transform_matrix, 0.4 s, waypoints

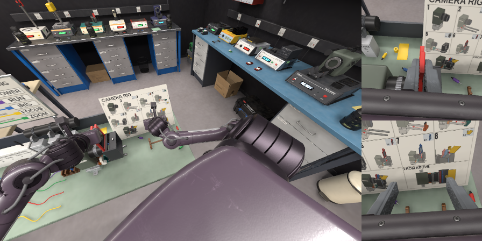R 520 -267 208, 70 -32 -64, -43 -90 -3, 76. L 595 0 297, 75 -33 -57, -43 -90 -4, 7. Base. Camera 108 -56 744, 43 -45 -78, -72 -69 0
right matrix: 0.566 -0.431 0.703 0.520 -0.295 -0.902 -0.315 -0.267 0.770 -0.029 -0.637 0.208; gripper: 0.076
left matrix: 0.500 -0.430 0.752 0.595 -0.277 -0.902 -0.332 0.000 0.821 -0.042 -0.570 0.297; gripper: 0.007
base: 0.000 0.000 0.000

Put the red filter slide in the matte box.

right matrix: 0.566 -0.431 0.703 0.520 -0.294 -0.902 -0.317 -0.267 0.770 -0.028 -0.637 0.208
left matrix: 0.499 -0.430 0.752 0.596 -0.277 -0.902 -0.332 0.001 0.821 -0.042 -0.569 0.261; gripper: 0.000
